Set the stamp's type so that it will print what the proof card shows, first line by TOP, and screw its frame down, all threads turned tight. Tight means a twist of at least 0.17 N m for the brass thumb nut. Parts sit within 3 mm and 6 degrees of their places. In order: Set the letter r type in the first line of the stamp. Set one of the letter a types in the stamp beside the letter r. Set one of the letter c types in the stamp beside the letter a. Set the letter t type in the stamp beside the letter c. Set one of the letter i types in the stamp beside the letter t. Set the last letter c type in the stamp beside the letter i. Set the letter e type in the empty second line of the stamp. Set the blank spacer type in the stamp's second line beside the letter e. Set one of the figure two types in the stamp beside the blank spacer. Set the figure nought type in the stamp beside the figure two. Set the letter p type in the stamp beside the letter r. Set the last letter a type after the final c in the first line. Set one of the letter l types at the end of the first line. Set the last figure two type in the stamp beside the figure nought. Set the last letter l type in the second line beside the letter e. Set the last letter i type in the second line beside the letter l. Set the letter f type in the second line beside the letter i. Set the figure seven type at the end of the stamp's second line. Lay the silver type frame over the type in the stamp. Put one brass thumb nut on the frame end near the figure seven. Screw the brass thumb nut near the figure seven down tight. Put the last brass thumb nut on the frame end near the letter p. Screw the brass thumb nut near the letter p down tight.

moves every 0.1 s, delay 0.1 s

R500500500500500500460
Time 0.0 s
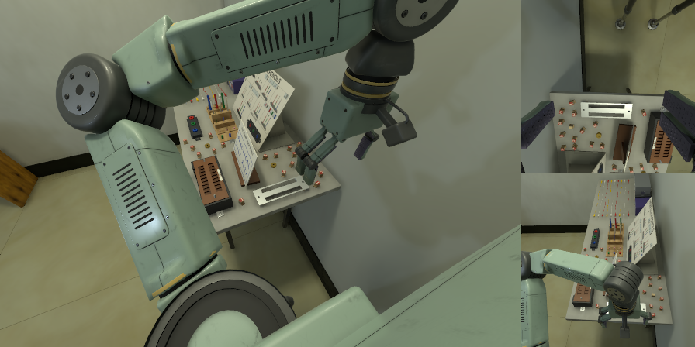C549 R535567314500600500409500459120e449533312

R502505506500492500460
R504513516500480500460e500498499
R506520524500470499460e502506505
R508523527500465499460e504515512
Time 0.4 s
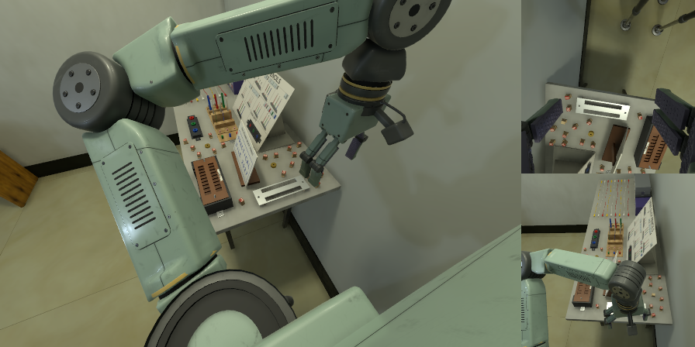C549 R536570318500600500418500443103e449533312

R509526529501461499460e506515513
R509526530501461499460e505508508
R508524529501462499460e505512510
R508525529500461499460e506510509
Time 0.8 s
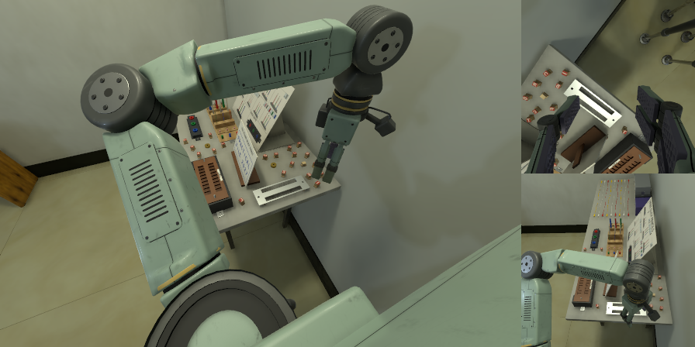C549 R540581330501600500461501408066e452538317

R509526530500461498468e507510509
R509525530501462498500e507515511
R509525530501461498500e508513510
R509525530500461499500
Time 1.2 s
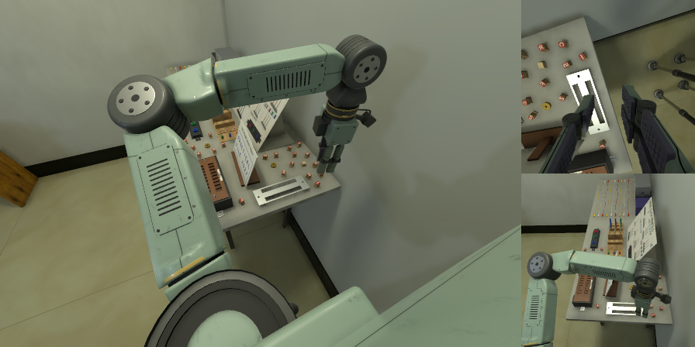C549 R544592343502600501517501401030e455543321

R508524529500461499500
R508524529500461498500e510516511
R508525529500462498500e509522513
R509527530499461498500
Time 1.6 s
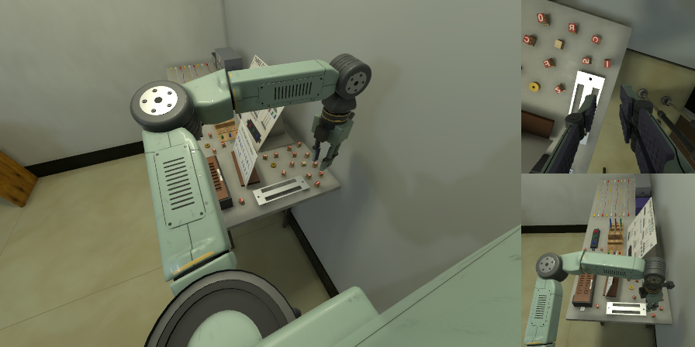C548 R547602355503600501567499426030e459547325

R509525529500461498500
R509523529500462498500
R509524530500461498500
R509525529499462498500
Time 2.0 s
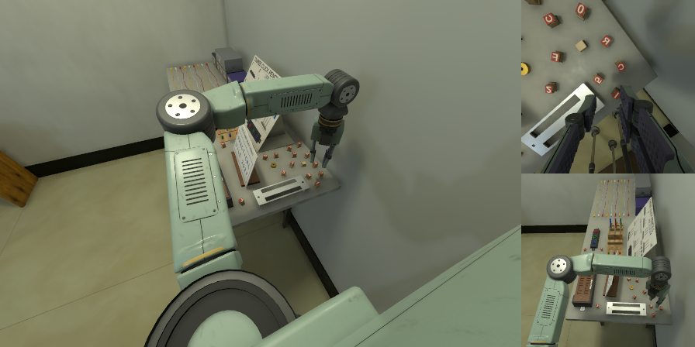C549 R551613368504600502597496475030e465552329

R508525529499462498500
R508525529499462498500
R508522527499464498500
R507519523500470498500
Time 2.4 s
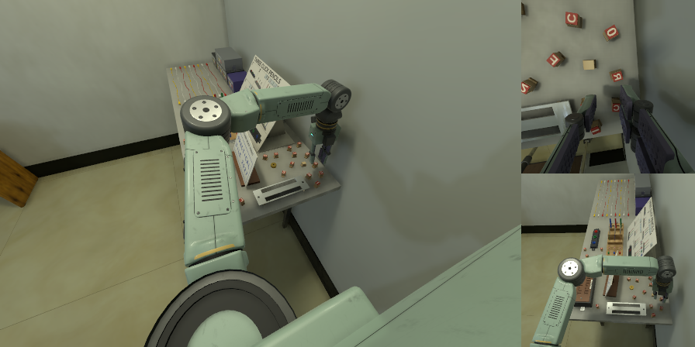C549 R554624380505600502595494530030e473557332

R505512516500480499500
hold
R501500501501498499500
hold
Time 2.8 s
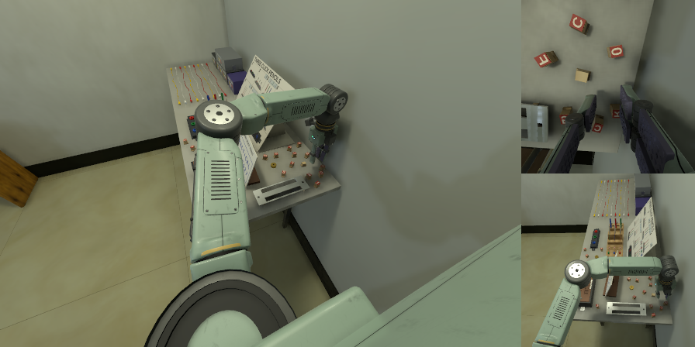C549 R556629386506600503585494552030e478560334

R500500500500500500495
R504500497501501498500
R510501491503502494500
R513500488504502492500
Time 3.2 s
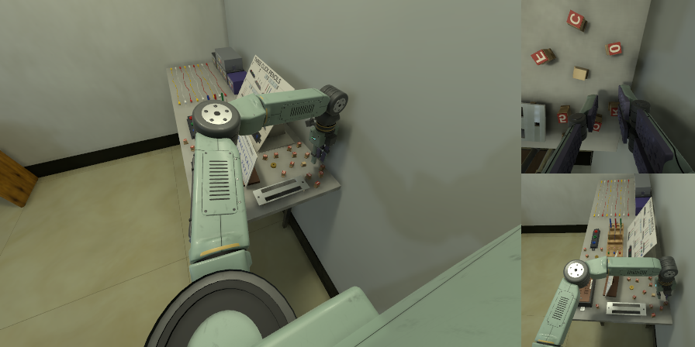C549 R557629385508600505585490551025e476560334

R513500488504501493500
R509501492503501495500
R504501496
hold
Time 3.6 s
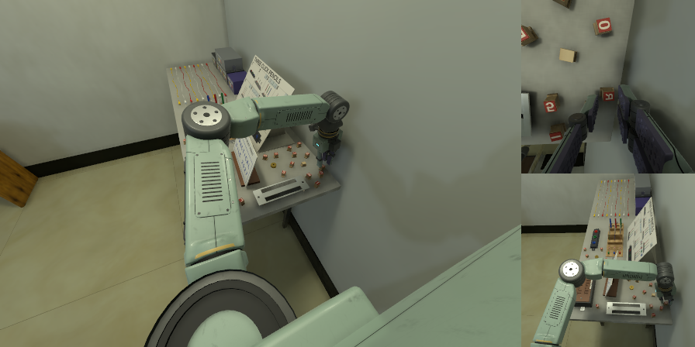C549 R562629380517598510585480549025e472560333

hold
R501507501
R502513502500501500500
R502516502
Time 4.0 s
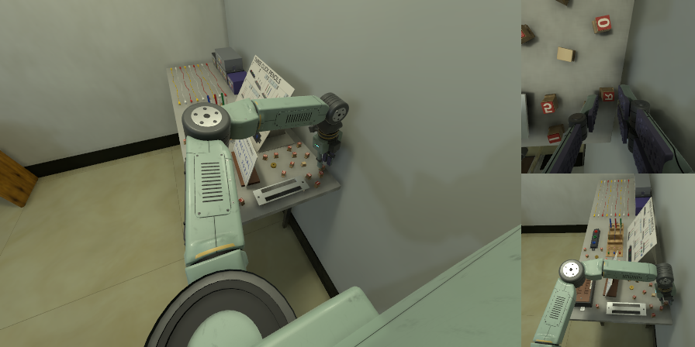C549 R562631381517598509585480549025e472561333

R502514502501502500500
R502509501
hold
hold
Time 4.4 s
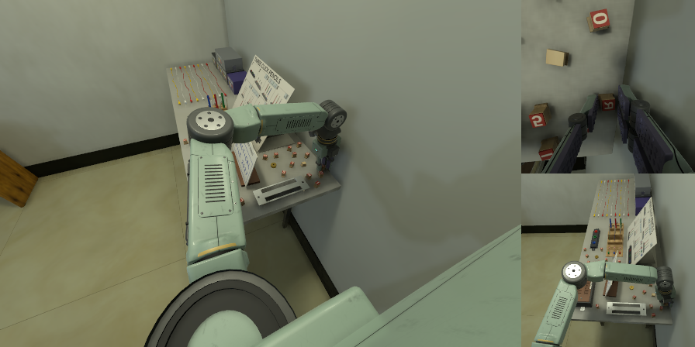C549 R563636381518598510586480547025e473564334

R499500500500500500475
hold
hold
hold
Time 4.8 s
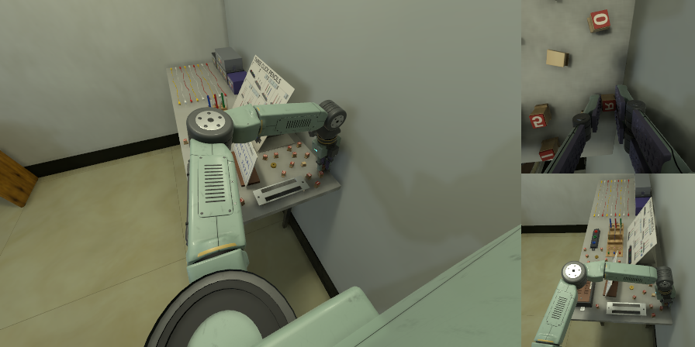C549 R563636381518598510586480547016e473564334

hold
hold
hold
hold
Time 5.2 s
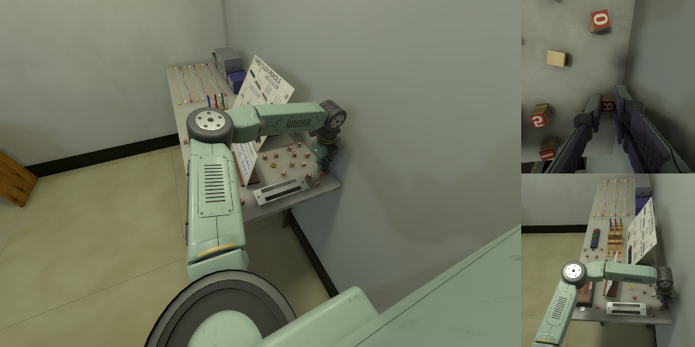C549 R563636381518598510586480547015e473564334

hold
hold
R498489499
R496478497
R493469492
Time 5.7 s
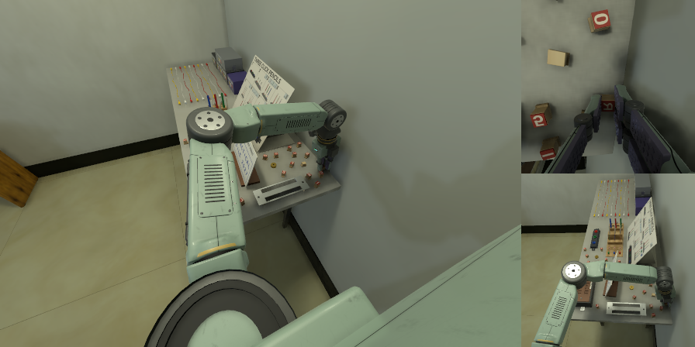C549 R562634381518598510586480547015e472563334

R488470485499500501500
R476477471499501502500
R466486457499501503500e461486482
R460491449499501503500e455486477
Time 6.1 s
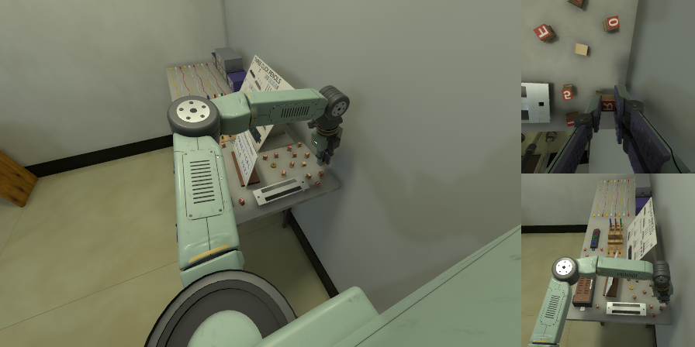C549 R557623374516598510587481546015e465555330

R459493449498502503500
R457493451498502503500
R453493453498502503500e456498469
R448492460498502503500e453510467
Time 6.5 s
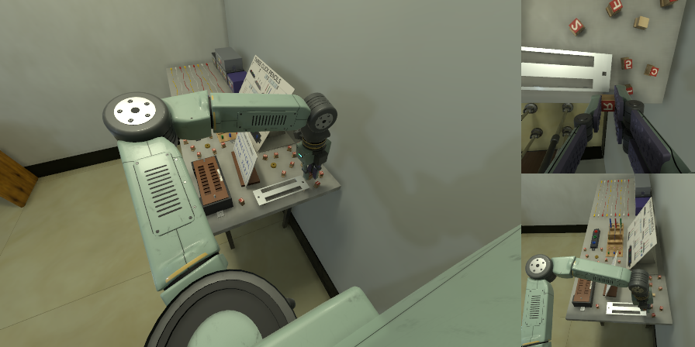C549 R539619353513599509588484544015e446549319

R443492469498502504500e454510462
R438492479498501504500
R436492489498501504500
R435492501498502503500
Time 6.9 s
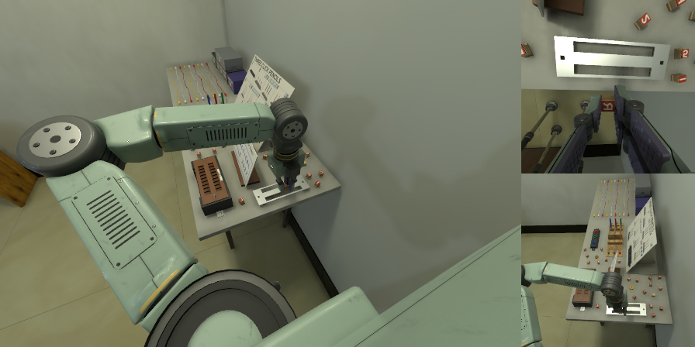C549 R516615339509599508590489543015e426551302

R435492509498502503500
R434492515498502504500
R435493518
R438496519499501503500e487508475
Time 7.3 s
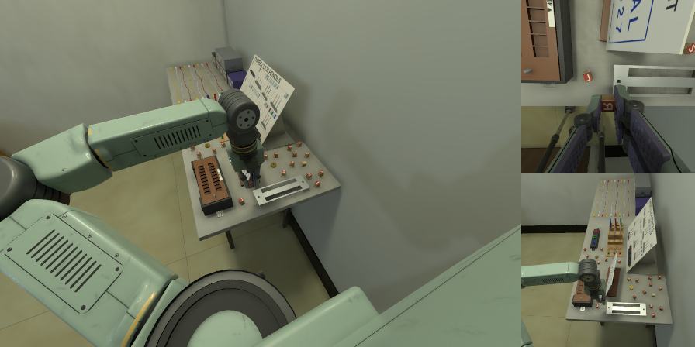C549 R489611342505600505591494540015e414553283

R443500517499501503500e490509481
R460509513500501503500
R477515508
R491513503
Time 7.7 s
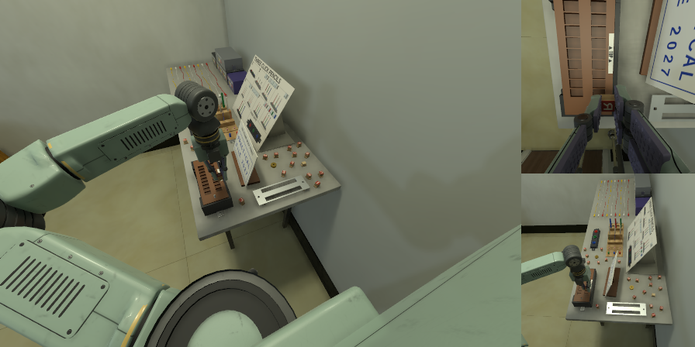C549 R466612348502600504592497539015e410557275

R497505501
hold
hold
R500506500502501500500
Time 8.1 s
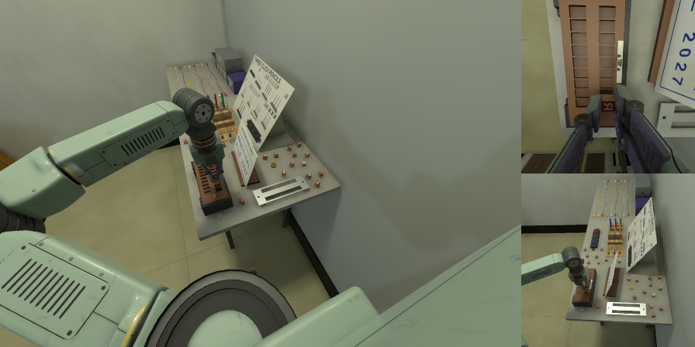C549 R463615349501600504592498539015e409558274

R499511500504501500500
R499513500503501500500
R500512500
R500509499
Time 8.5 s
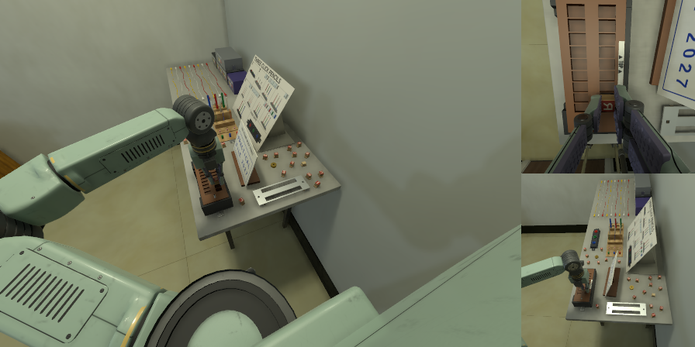C549 R463619349501600508593497538015e408560272

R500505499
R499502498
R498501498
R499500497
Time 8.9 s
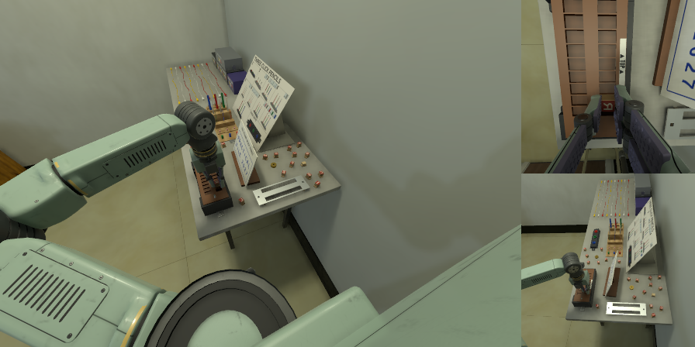C549 R463621349501600508593496537015e408562272

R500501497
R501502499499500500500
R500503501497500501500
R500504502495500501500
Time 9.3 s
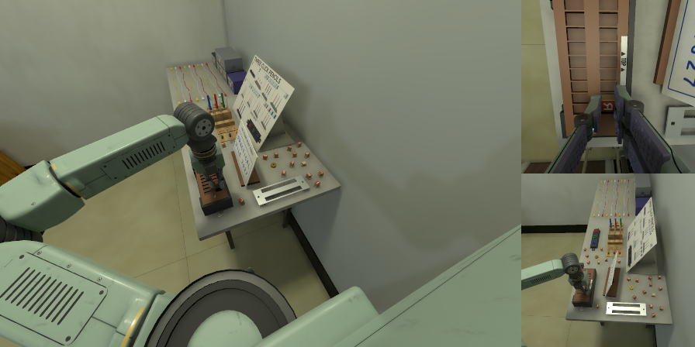C549 R463621348501600507593497537015e408561273

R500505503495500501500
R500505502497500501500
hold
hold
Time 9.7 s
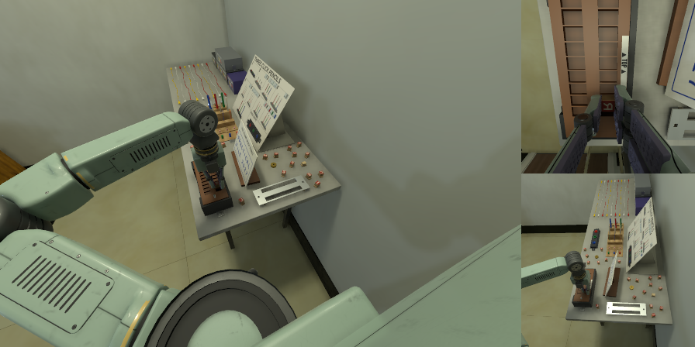C549 R463623349499600501593500538015e409561276

R500499500500500500510
R500500500500500500509
hold
R501500500
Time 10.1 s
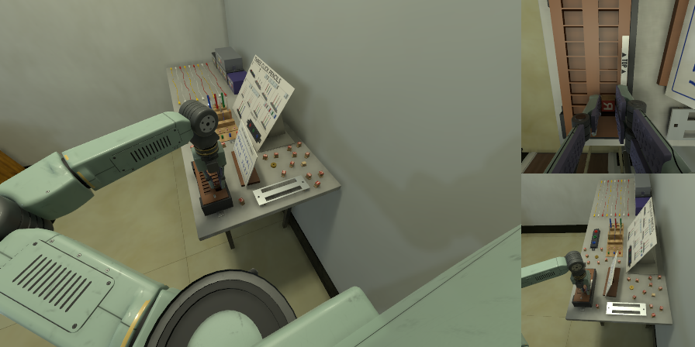C549 R463623349499600501593500538022e409561276

R501498500
R500489500
R499479502499499500506
R493475512500492499500
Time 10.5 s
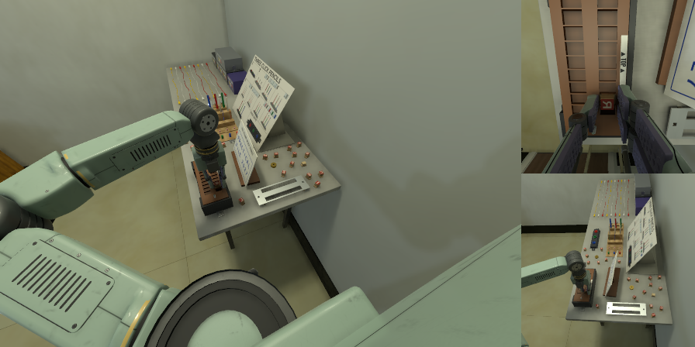C549 R463621349499600501593500538024e409560276

R486477524500483499500
R477488538500472500500
R471499550500464500500
R468505555500461500500
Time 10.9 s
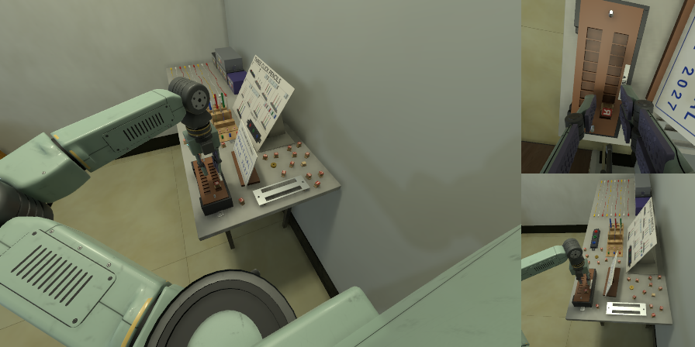C549 R457612358499600501581500559030e412555280

R466506557500460500500e517506536
R466508557500460500500
R467512555501461500500
R471519550501464501500
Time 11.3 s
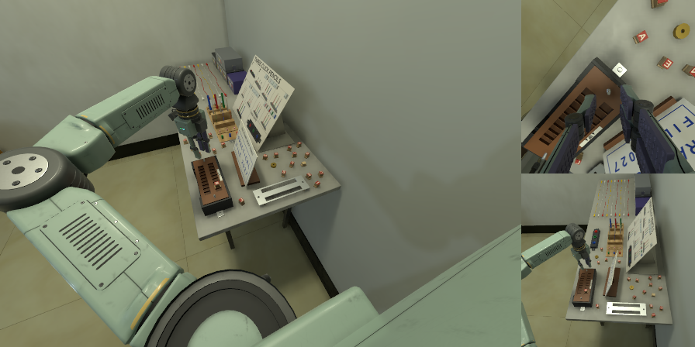C549 R443614382501600499536501593030e419557295

R475527543501468501500
R483531528501480501500
R492527513501491501500
R497517504
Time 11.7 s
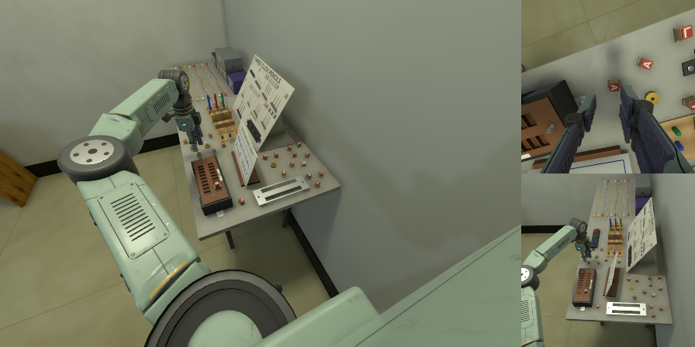C549 R433624399501600499493501600030e429564309

hold
hold
hold
R500507501
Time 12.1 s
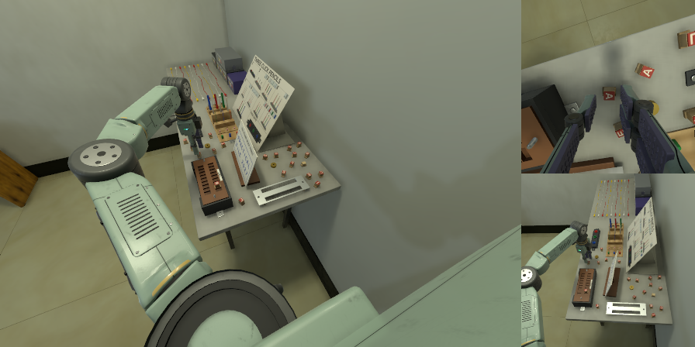C549 R433628400500600500491500600030e429566310

R499514501
R499518501500500501500
R499515501
R500509500
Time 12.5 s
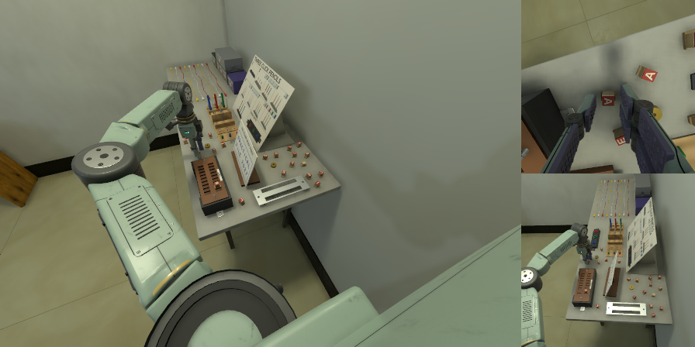C549 R432633400500600500491500600030e429568310

R500503500
hold
R500500500501500500470
hold
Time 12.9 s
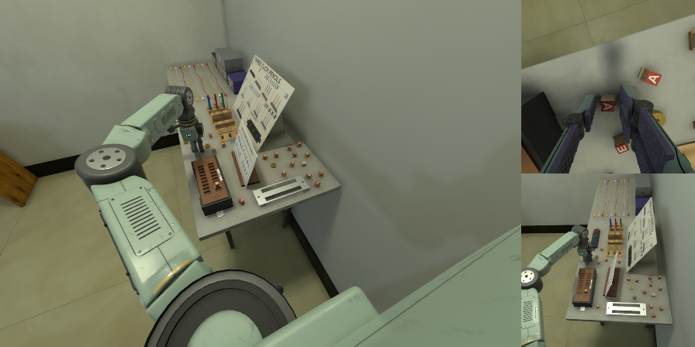C549 R432635401499600500491500600030e429569310

hold
hold
hold
hold
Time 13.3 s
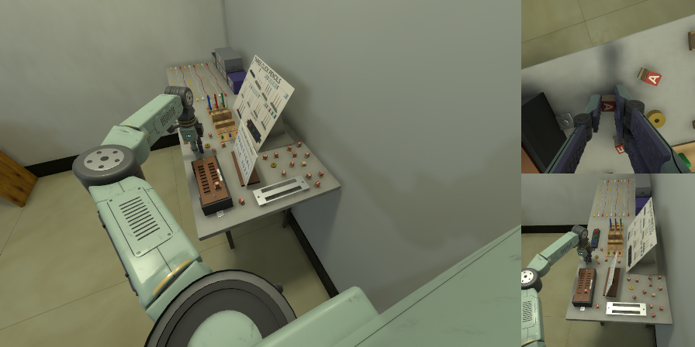C549 R432635401499600501491499600016e428569310

hold
hold
hold
hold
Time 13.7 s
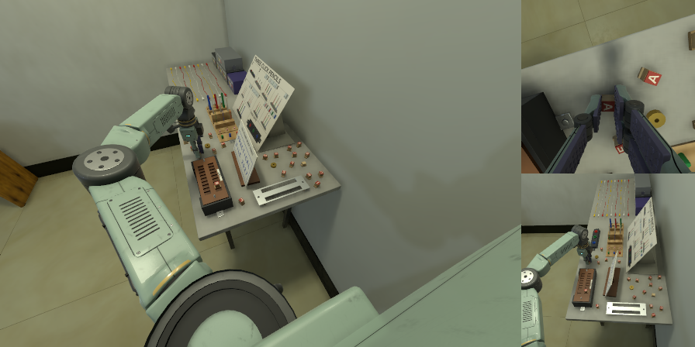C549 R432635401499600501491499600015e429569310

R500489500
R500476500
R501465499500501500500
R504461495499504500500
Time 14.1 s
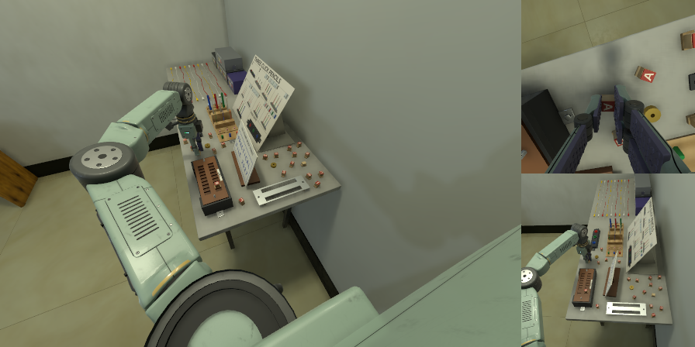C549 R432630401499600501490499600015e429567310

R513464478500517500500
R524471460500530500500
R530481449501538500500
R533488446500541499500
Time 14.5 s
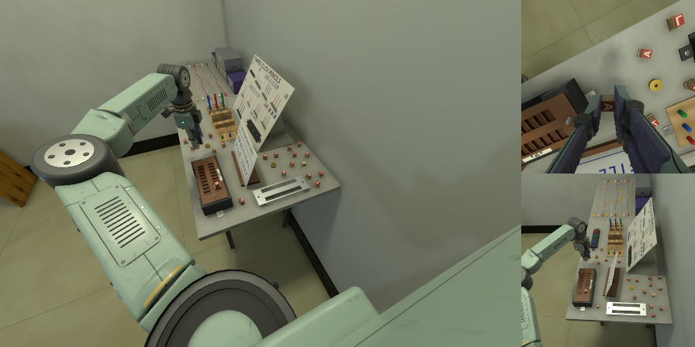C549 R437616392499600502513498599015e424558302

R533492446499542499500e478498463
R533492446499542500500e482501467
R533495446500542500500
R531499451500538500500
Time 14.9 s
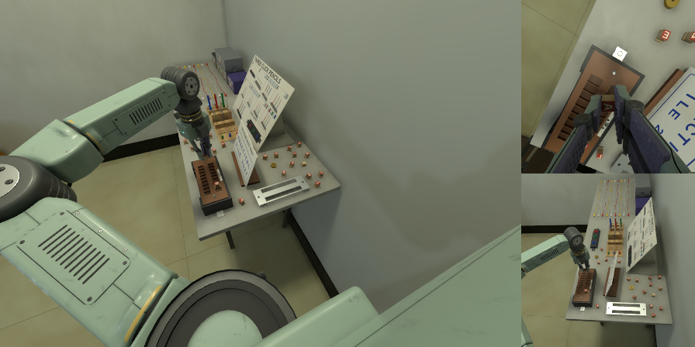C549 R451611369500600504568498574015e414555285

R523508464500528500500
R513515480500516499500
R506513491499507499500
hold
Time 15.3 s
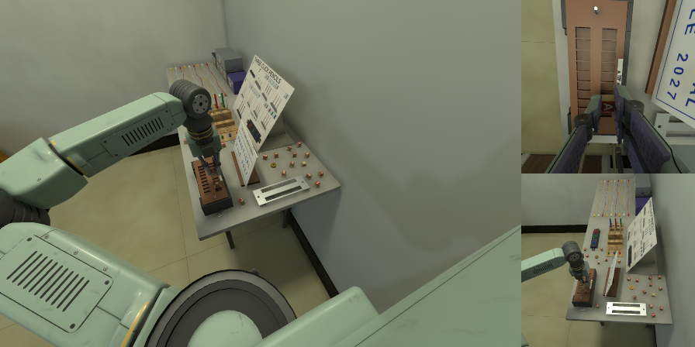C549 R461613354501600505592498540015e410557277

hold
R500500500
R500502500
R499507500503501500500
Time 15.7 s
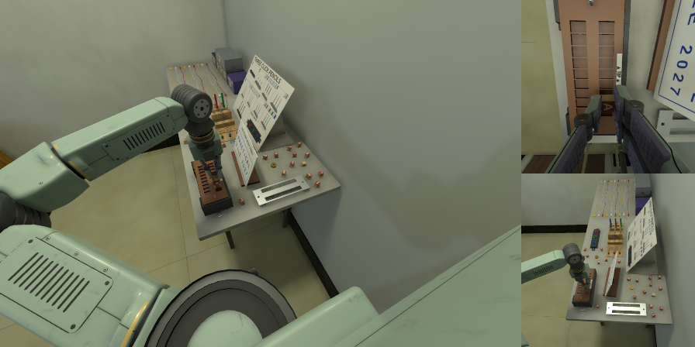C549 R461615353501600504592498539015e410558276

R499511500505501499500
R499513499
R500512499
R500508499
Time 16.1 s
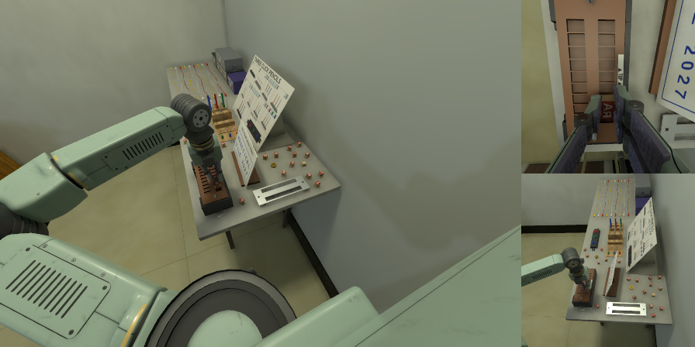C549 R461619353502600508593495538015e408561274

R499504499
R498502499
R498502498
R499502497
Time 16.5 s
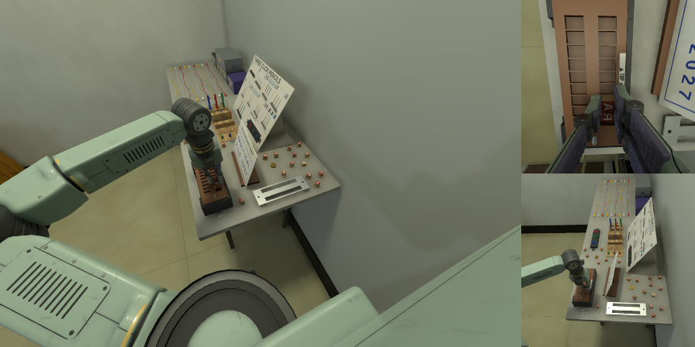C549 R461621353502600509593495538015e408562273

R500502497
R500503499498500501500
R500503500496500501500
R500503502495500501500
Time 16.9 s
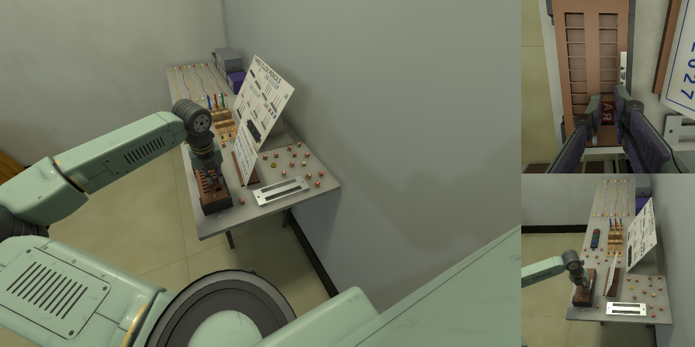C549 R461622352502600507593496538015e408562273

R500503502495500501500
R500502501497500501500
hold
hold
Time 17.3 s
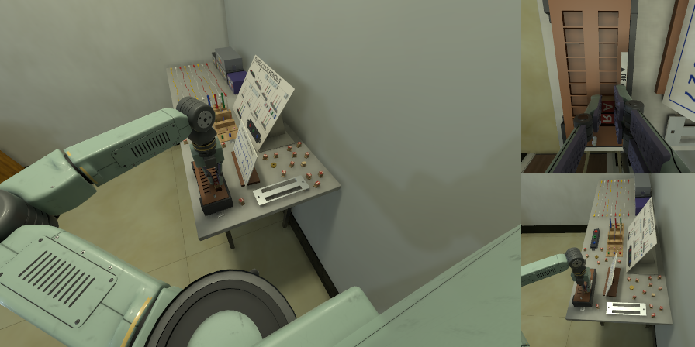C549 R461622353500600501593499538015e409561277

R500501500500500500510
R500501500500500500509
hold
hold
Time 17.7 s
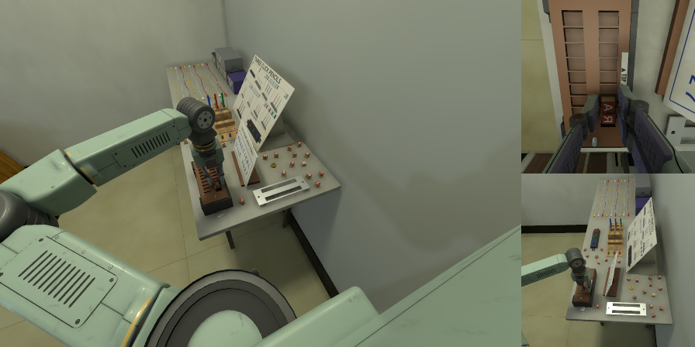C549 R461623353500600501593499538024e409561277

R500494500
R500484500
R505478498500499500506
R515477494500495500500
